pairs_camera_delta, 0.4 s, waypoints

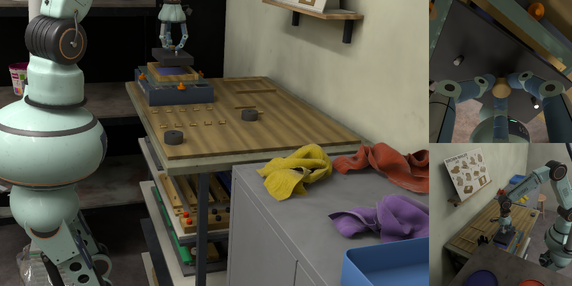R -151 -338 1699, -4 93 36, 39 35 -85, 16, tips 0 -16 146, 15 9 146, -13 8 146. Base. Camera 495, 3 -93 -37

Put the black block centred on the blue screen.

position x=-1 y=+11 z=+5 rotation rx=+0.3 ry=+0.6 rz=-0.2 grip=+9 thumb thumb_x=+0 thumb_y=+29 thumb_z=-19 index index_x=-35 index_y=-20 index_z=-30 middle middle_x=+36 middle_y=-21 middle_z=-31 | base forward=+0 left=+0 turn_left=+0.0
